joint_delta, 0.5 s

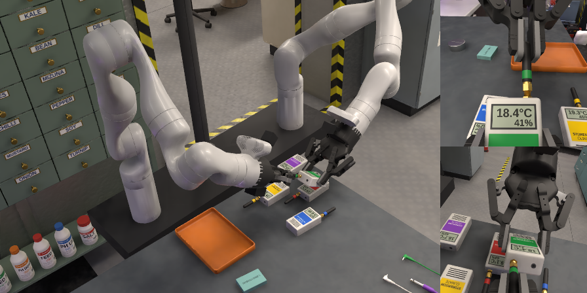R joints -18 27 -13 99 -52 72 -49, 500 -149 145, 1 81 -58, 98 10 15, 8. L joints -21 52 -61 98 -29 28 96, 513 -53 98, 1 -87 -49, -100 0 0, 44. Camera 1182 -837 971, -65 47 -60, 65 76 -10

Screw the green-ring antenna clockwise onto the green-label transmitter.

R670491741508426580213493 L499502498501500500502490
